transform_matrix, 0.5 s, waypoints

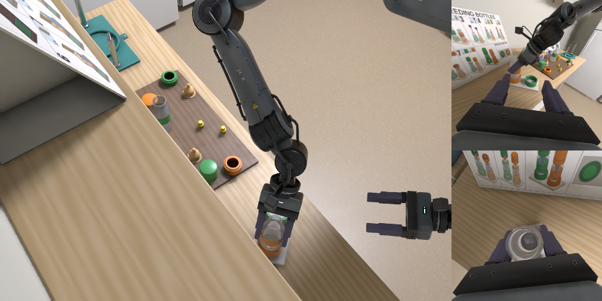R 503 -137 84, 56 13 -82, 23 -97 0, 55. L 378 44 181, 33 -92 -21, -94 -34 0, 66. Base. Camera 977 -1 1197, -47 -27 -84, -50 86 1
right matrix: 0.799 0.231 0.555 0.503 0.192 -0.973 0.129 -0.137 0.570 0.004 -0.822 0.084; gripper: 0.055
left matrix: 0.071 -0.940 0.332 0.378 -0.200 -0.340 -0.919 0.044 0.977 -0.001 -0.212 0.181; gripper: 0.066
base: 0.000 0.000 0.000

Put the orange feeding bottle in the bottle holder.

right matrix: 0.798 0.231 0.556 0.503 0.192 -0.973 0.129 -0.137 0.571 0.004 -0.821 0.075; gripper: 0.072
left matrix: 0.071 -0.940 0.332 0.379 -0.200 -0.340 -0.919 0.044 0.977 -0.001 -0.212 0.181
